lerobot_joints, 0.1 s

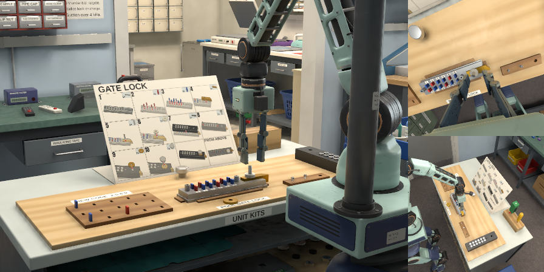R joints -29 16 -28 121 11 45 -1, 419 27 982, -1 0 -100, -8 -100 0, 38. Torso joints 376. Base. Camera -841 912 1395, 84 -49 -23, -50 -86 0
{"j1.pos": -29.0, "j2.pos": 16.4, "j3.pos": -28.2, "j4.pos": 121.3, "j5.pos": 10.8, "j6.pos": 45.0, "j7.pos": -1.3, "grip.pos": 28, "t1.pos": 375.6, "forward.pos": 0.0, "left.pos": 0.0, "turn_left.pos": 0.0}

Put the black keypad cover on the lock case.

{"j1.pos": -24.5, "j2.pos": 16.1, "j3.pos": -29.1, "j4.pos": 120.1, "j5.pos": 10.7, "j6.pos": 46.7, "j7.pos": -6.9, "grip.pos": 28, "t1.pos": 375.6, "forward.pos": -0.1, "left.pos": 0.1, "turn_left.pos": 0.0}
